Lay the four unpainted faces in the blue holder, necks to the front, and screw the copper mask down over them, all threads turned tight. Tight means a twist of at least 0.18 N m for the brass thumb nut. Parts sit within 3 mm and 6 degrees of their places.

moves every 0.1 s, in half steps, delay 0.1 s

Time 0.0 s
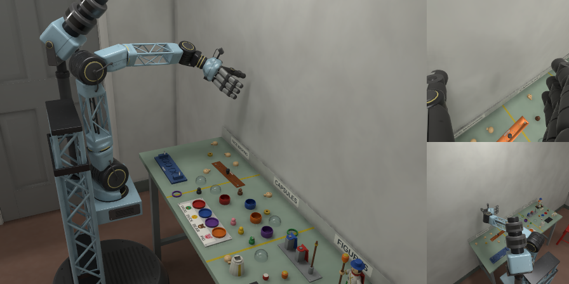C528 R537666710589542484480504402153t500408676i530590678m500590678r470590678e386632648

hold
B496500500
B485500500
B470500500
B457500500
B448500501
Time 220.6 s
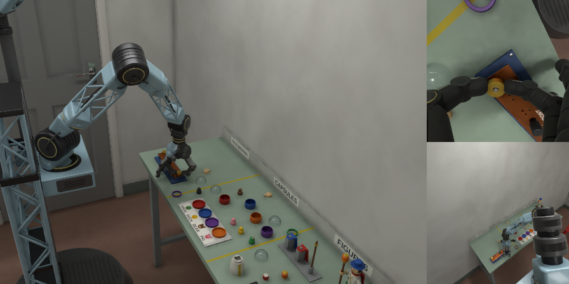C528 R470773681498600500403498525020t500475657i530595676m500517659r470596676e434617615

R501500502t500512495m500481490r500499500
Rt500503499m500494498r500499500
Rt500499500m500499500r500501500
Rm500500499r500501500
Rt500499499m500500499
hold
Rt500497500m500502500
Rt500493501i500511494m500509500r500511494
Rt500492502i500520489m500511500r500517490
Rt500496500i500518490m500509500r500517490
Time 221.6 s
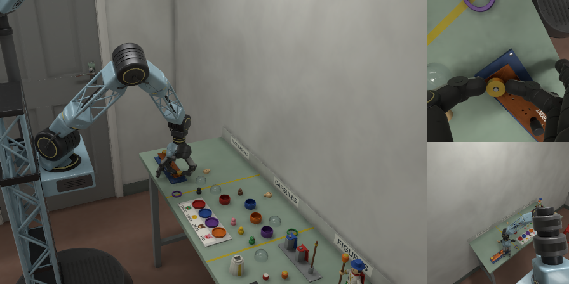C528 R470773681498600500403498525028t500470657i530596675m500522660r470597675e434617615

Rt500498501i500515490m500503500r500516489
Ri500512491r500512491
Rt500502500i500510492r500510492
Rt500503500i500507494m500499500r500507495
Ri500504497
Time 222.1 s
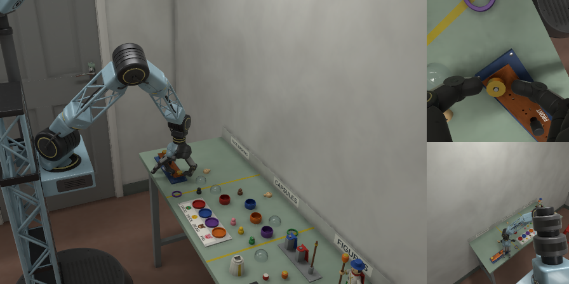C528 R470773681498600500403498525040t500466658i530621660m500529660r470620660e434617615

hold
Rt500503499
Rt500504499
hold
R498496501t500504499
R498482501t500504499
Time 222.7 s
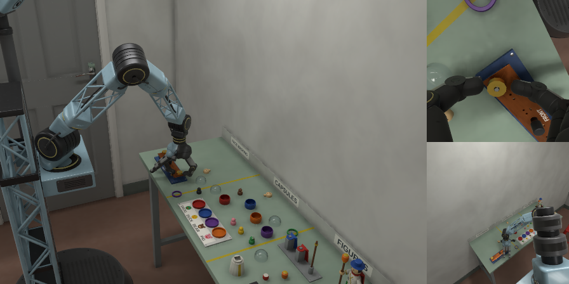C528 R470773681498600500403498525038t500468658i530625657m500529660r470624657e434617615

R498468501502494499500
R499474498502474499500t500501500
R501486497500454500500t500499500
R500494500501440502500
R500496500501434502500
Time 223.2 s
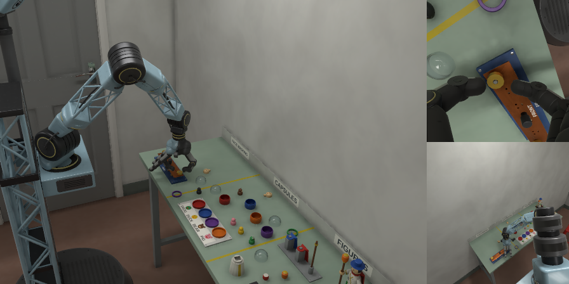C528 R470768681499600500400499507035t500471658i530625657m500529660r470624657e431616611

R500498500502432499500t500499500
R500498500502434499500
R499498498500436500500
R500500500501440502500
R500508500501454502500e516530476
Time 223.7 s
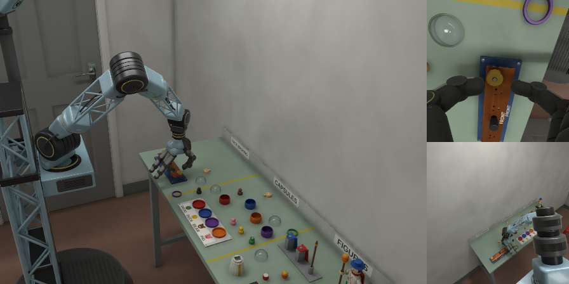C528 R470767681499600499415499447036t500470658i530625657m500529660r470624657e434622602

R500516500500470500500e517526485
R500524500
R498526501
R498518501500500500500
hold
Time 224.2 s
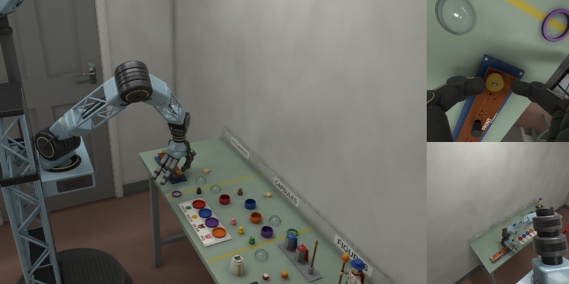C528 R470772681499600499431498428036t500469658i530625657m500529660r470624657e439628599

hold
hold
R502498499t500503500m500497500
Rt500502499m500497499
Rt500507498i500497503m500490497r500497503
Rt500499500i500500499m500498500r500500499
